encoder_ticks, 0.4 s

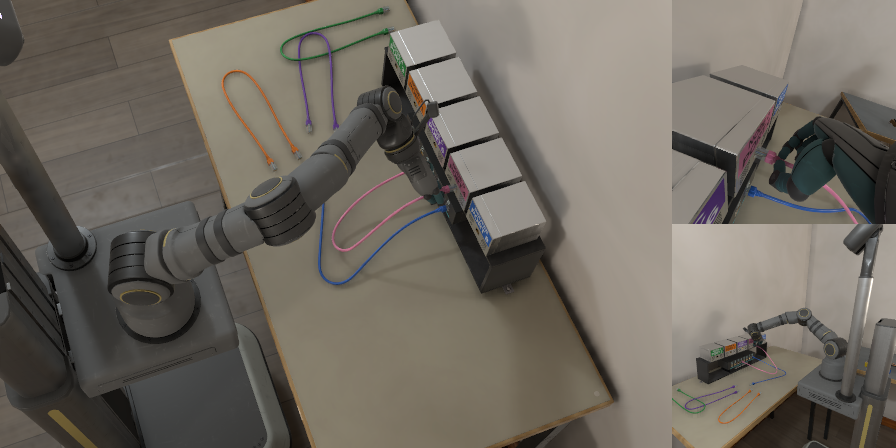R joints 18 56 55 79 90 -87 -21, 609 19 949, 47 -7 -88, -13 -99 1, 0, tips 14 30 91, 16 45 93, 6 38 52. Torso joints 548. Base. Camera 133 -627 2351, 17 42 -89, 94 -35 2
2247,2689,2673,2944,3070,1056,1806,0,14,30,91,16,45,93,6,38,52,548,0,0,2048

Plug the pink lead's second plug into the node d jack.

2226,2711,2663,2889,3063,1057,1778,0,20,60,65,24,18,63,6,38,53,548,0,0,2048
